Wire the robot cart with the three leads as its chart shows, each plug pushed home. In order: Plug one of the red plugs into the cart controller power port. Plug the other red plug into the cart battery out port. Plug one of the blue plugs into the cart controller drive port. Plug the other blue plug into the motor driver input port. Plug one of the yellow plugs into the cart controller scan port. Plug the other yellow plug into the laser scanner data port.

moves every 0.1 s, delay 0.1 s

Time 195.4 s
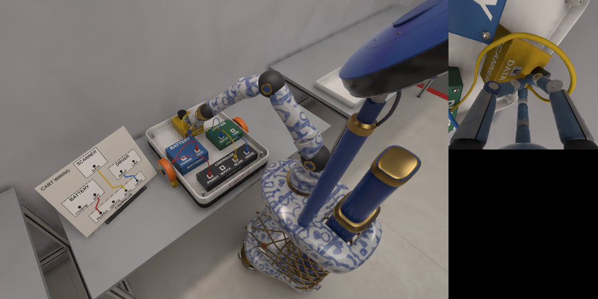C550 R453728487457574551453433557003t500496643i511505647m488506647e539630433

R499497501
R500496501
R501496499
hold
R501500499
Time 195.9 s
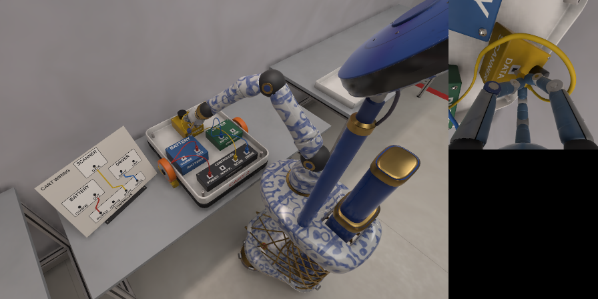C550 R453727487457575551452434558003t500496644i511504647m488505647e540629433

R500502500
R500503500
R500504500
R500504500
R500503499
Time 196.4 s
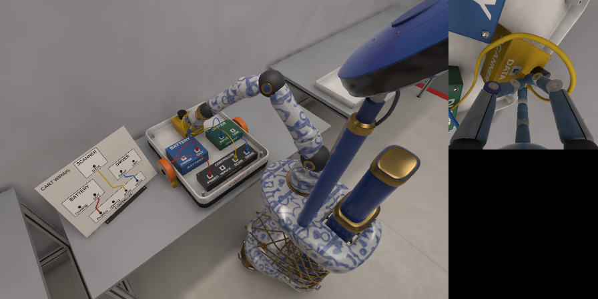C550 R453728487457575551452434558003t500496644i511504647m488505647e540630433

R500504500
hold
R500504501
hold
hold
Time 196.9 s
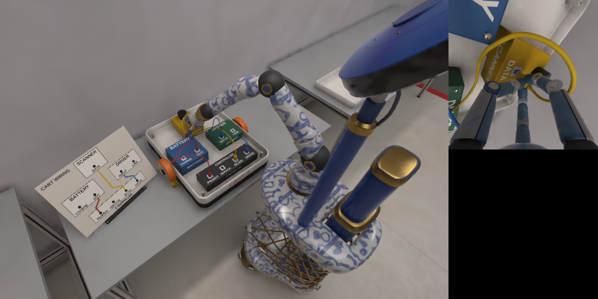C550 R453728487457575551452433557003t500496643i511504647m488505647e539630433

R499501501
R500498501
R500496501
R500495500
R500496499
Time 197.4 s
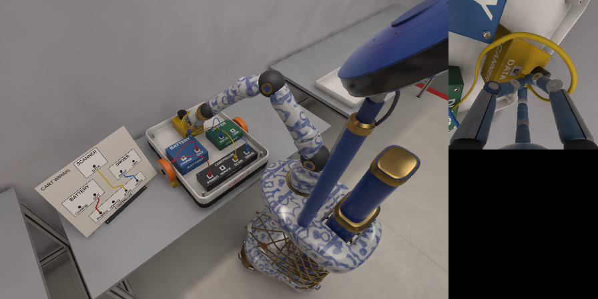C550 R453728487457575551452434558003t500496643i511504647m488505647e540629433

R501499499
R501501499
R501502499
R500503500
R500503500
